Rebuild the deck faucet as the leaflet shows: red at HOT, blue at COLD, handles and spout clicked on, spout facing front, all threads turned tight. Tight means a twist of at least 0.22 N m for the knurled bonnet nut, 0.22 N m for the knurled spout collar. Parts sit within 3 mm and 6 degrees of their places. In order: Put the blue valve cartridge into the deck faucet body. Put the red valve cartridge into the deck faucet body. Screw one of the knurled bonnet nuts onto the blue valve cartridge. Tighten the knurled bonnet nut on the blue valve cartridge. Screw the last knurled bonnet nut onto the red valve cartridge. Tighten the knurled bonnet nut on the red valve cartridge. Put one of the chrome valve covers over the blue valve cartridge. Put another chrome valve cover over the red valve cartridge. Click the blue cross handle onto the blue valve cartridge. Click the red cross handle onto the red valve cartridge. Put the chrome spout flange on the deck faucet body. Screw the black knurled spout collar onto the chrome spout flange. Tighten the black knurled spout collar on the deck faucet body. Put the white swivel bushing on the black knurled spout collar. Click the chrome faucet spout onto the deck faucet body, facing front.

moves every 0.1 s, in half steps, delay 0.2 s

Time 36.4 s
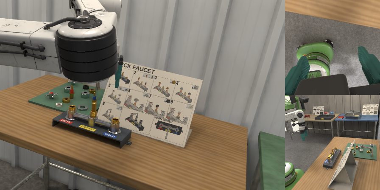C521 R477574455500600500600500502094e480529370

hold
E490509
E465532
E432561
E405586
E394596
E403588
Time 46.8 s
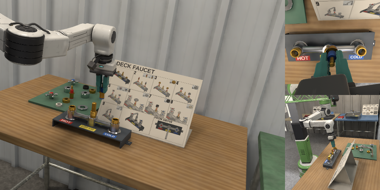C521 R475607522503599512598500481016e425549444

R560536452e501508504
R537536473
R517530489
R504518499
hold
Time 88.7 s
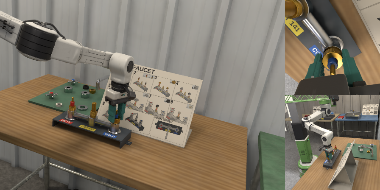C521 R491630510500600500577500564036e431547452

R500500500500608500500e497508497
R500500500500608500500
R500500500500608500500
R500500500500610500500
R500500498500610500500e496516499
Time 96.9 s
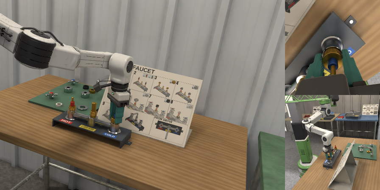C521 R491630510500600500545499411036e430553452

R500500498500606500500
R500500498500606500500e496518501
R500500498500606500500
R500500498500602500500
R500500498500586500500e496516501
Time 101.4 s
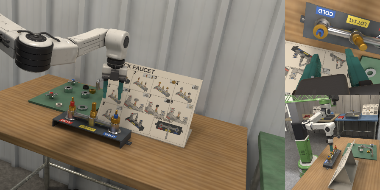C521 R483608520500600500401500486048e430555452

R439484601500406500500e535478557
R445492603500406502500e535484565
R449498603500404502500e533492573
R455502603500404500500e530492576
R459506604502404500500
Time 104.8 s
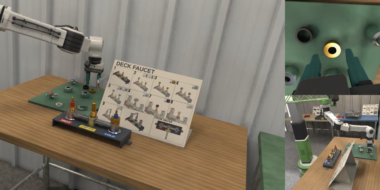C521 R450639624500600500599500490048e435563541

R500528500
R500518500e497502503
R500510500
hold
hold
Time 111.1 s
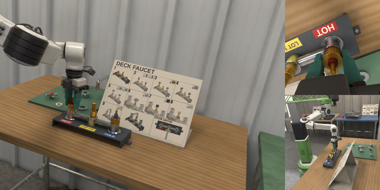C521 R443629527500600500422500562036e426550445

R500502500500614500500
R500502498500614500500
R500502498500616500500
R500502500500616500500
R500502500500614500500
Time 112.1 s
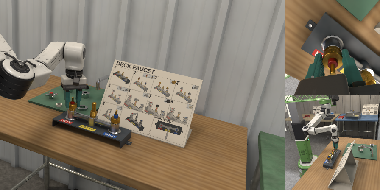C521 R443629527500600500593500538036e416575446

R500502498500614500500e500502500
R500502498500616500500e500502500
R500502498500616500500e500500500
R500502498500614500500e500498500
R500502498500614500500e498502502
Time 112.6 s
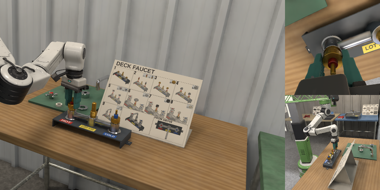C521 R443629527500600500579500439036e415580447

R500502498500616500500e500496498
R500502498500616500500e500500500
R500502498500614500500e500500500
R500502498500614500500e500498498
R500502498500614500500e498504502
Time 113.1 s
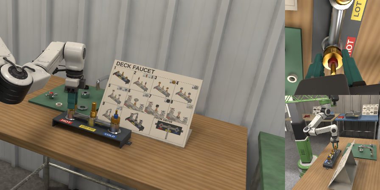C521 R443629527500600500487500401036e415580447

R500502498500616500500
R500502498500608500510e479544514
R500502498500568500507
R500502498500526500500
hold
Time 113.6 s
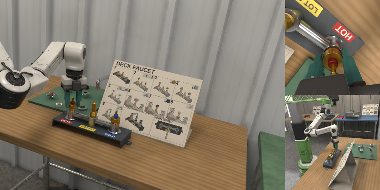C521 R443629527500600500410500456036e412585448

R500500500
hold
R500498500500492500500
R500498500500458500500
R500500502500420500500e519458486
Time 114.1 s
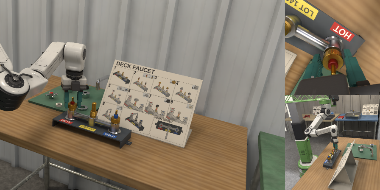C521 R443629527500600500408500460043e412587449

R500500500500398500500
R500498500500394500500
R500498500500394500500
R498498500500396500500e521448490
R498498500500396500500
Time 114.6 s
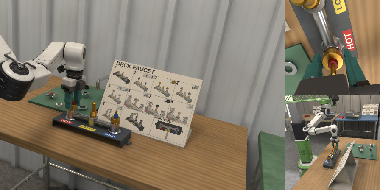C521 R443629527500600500463500407043e416577446

R500498500500394500500
R500500500500394500500
R500500500500394500500
R500500500500396500500e518450500
R500498500500396500500
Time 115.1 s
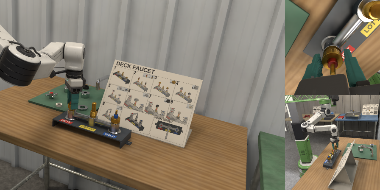C521 R443629527501600500555499416043e421565444

R500498500500394502500
R500498500500394500500
R500500500500396500500
R500500500500396500500
R500500500500394500500
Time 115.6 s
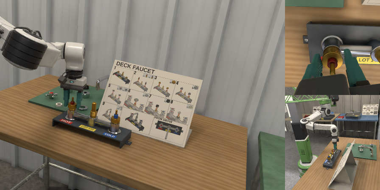C521 R443629527500600500600500497043e425552445

R500500500500394500500
R500498500500394500500e514456513
R500498500500396500500
R500498500500396500500
R498500500500394500500
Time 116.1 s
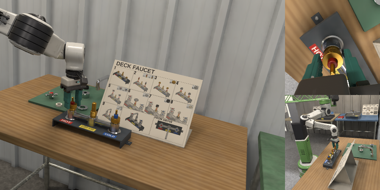C521 R443629527500600500559500581043e429542447

R500500500500394500500
R500500498500396500500
R500498500500396500500
R498498500500402500500
R500498500500436500500
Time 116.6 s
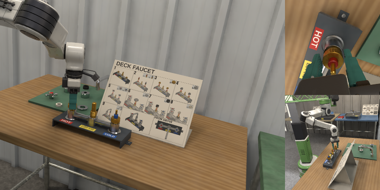C521 R443629527500600500468500595043e431532451

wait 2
R500500500500500500460
R500500500500500500460
R500500500500500500460
hold
R500500500500500500461
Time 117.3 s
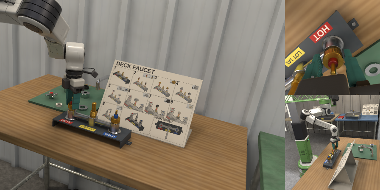C521 R443629527500600500435500576043e432527453

hold
hold
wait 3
R500500500500546500500
R500500500500594500500
R500500500500614500500e492532482
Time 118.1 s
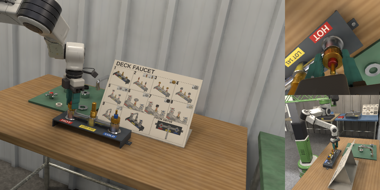C521 R443629527500600500438500578036e432528453

R500500500500614500500
R500500500500614500500
R500500500500614500500
R500500500500614500500
R500500498500614500500
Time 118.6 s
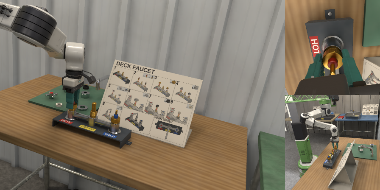C521 R443629527500600500534500594036e430536449

R500500498500614500500
R500500498500614500500
R500500498500614500500
R500500498500614500500e487542495
R500500498500614500500
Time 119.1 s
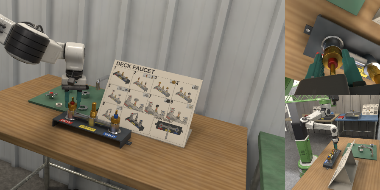C521 R443629527500600500598500518036e427548446

R500500498500614500500
R500500498500614500500
R500500498500614500500
R500500498500614500500e483544502
R500500498500614500500
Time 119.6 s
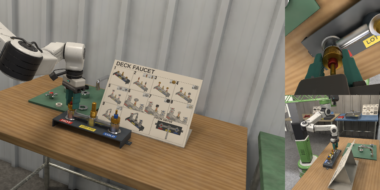C521 R443629527500600500565500424036e422561444

R500500498500614500500
R500500498500614500500
R500500498500614500500e479550510
R500500498500614500500
R500500500500614500500
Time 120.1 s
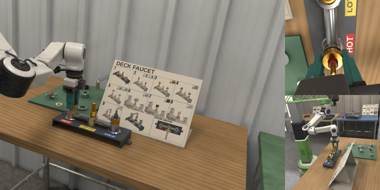C521 R443629527500600500468500405036e417574445

R500500500500608500510e478550518
R500500500500568500507
R500500498500526500500
hold
hold
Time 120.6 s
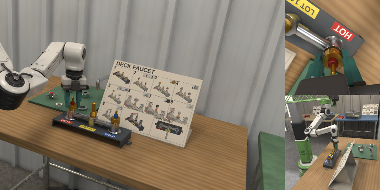C521 R443629527500600500409500459036e412586449

hold
R498500502500492500500
R500500502500456500500
R500498502500418500500
R500498500500398500500e526446485
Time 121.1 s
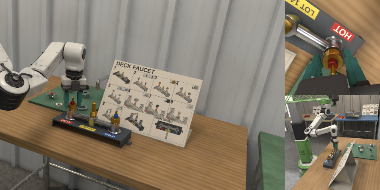C521 R443629527500600500411500455043e412586449

R498500500500396500500
R500500500500396500500
R500498500500394502500
R500498500500394500500e520448492
R500500500500394500500
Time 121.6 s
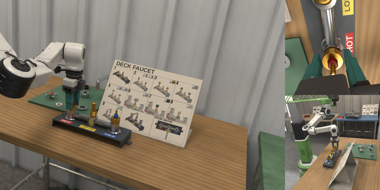C521 R443629527500600500482500402043e417575445

R500500500500396500500
R500500500500396500500
R500498500500394500500
R500498500500394500500e518450502
R500500500500396500500
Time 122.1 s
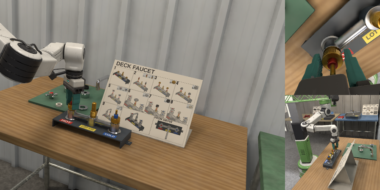C521 R443630527501600500570499429043e422562444

R500500500500396500500
R500498500500394500500
R500498500500394500500
R498500500500394500500
R500500500500396500500
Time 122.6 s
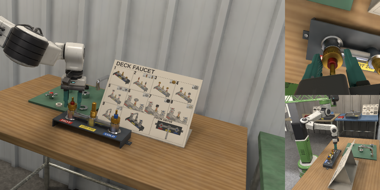C521 R443629527501600500598499517043e426550445

R500498500500396500500e514454513
R500498500500394500500
R500498500500394500500
R500500500500396500500
R500500500500396500500
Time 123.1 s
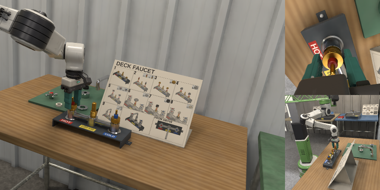C521 R443629527500600500542500591043e429539448

R500500498500394500500
R500498500500394500500
R500498500500402500500
R500500500500438500500
R500500500500476500500
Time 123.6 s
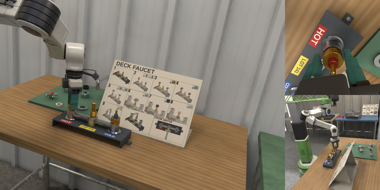C521 R443629527500600500450500587043e432530452

hold
R500498500500500500460
R500500500500500500460
R500500500500500500460
R498500500500502500460
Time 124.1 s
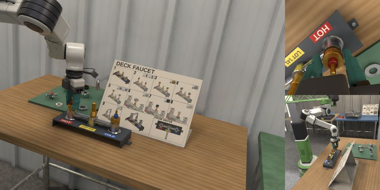C521 R443629527500600500435500576043e432527454

hold
R500498500500500500500
hold
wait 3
R500500500500546500500
R500500500500592500500
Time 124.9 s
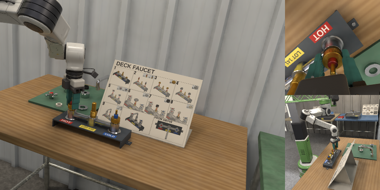C521 R443629527500600500435500576036e432527454

R500500500500612500500
R500500500500614500500
R500500500500614500500e491538484
R500500500500614500500
R500500500500614500500
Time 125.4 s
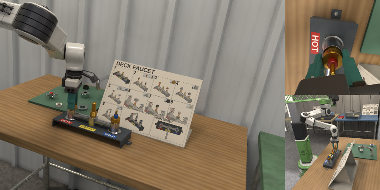C521 R443630527500600500513500599036e431535450

R500500500500616500500
R500500500500616500500
R500500500500614500500
R500500500500614500500e488536491
R500500500500614500500
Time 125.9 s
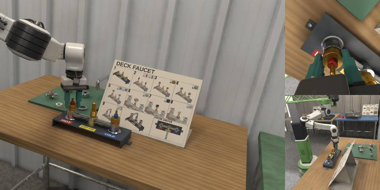C521 R443630527500600500592500538036e427546446

R500500500500614500500
R500500500500614500500
R500500500500614500500
R500500500500614500500
R500500500500614500500
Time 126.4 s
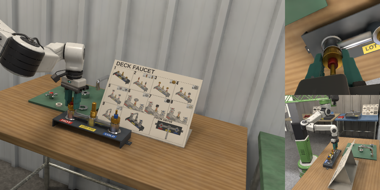C521 R443630527500600500580500440036e424558444

R500500500500614500500e483546502
R500500498500614500500
R500500498500614500500
R500500498500616500500
R500500498500616500500e477550511
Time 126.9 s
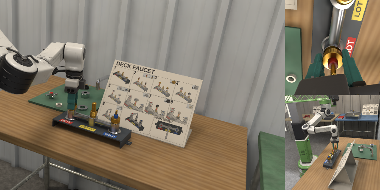C521 R443630527500600500489500401036e419571445

R500500498500614500500
R500500498500606500510
R500500498500568500507
R500498498500526500500
hold
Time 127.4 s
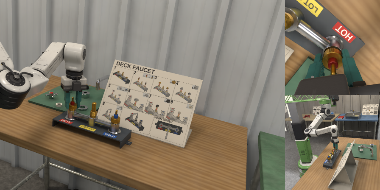C521 R443630527500600500411500455036e412585448

hold
hold
R500500502500492500500
R500500502500456500500e512474490
R500500500500418500500
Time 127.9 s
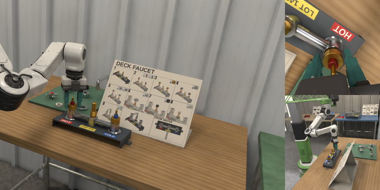C521 R443630527500600500409500459043e411587449

R500500498500400500500
R498500500500396500500e524446485
R500500500500394500500
R500498500500394500500
R500498502500394500500
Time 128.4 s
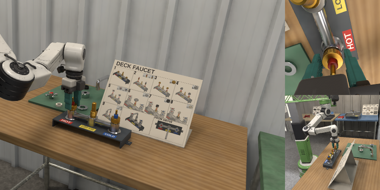C521 R443630527500600499463500407043e416577446

R500498500500394500500
R500500500500396500500e519448496
R498500500500396502500
R500500500500394502500
R500498500500394500500
